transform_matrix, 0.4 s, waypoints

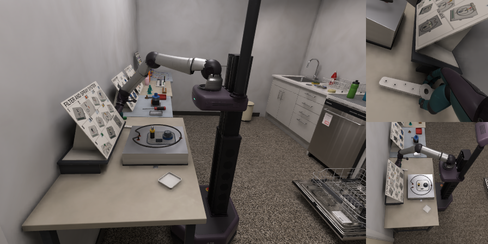R 637 -163 15, 0 0 -100, 46 89 0, 34, tips 15 21 124, 24 70 126, 6 70 125, -10 40 63, -21 40 56. Base. Camera 334 1086 589, -11 -91 -40, -99 9 6
matrix: -0.889 0.457 0.001 0.637 0.457 0.889 0.002 -0.163 0.000 0.002 -1.000 0.015; gripper: 0.034; thumb: 0.015 0.021 0.124; index: 0.024 0.070 0.126; middle: 0.006 0.070 0.125; ring: -0.010 0.040 0.063; little: -0.021 0.040 0.056
base: 0.000 0.000 0.000

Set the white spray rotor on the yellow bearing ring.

matrix: -0.889 0.458 0.006 0.637 0.458 0.889 0.001 -0.164 -0.005 0.004 -1.000 0.048; gripper: 0.019; thumb: 0.016 0.035 0.122; index: 0.023 0.063 0.124; middle: 0.006 0.065 0.124; ring: -0.010 0.040 0.059; little: -0.021 0.041 0.053
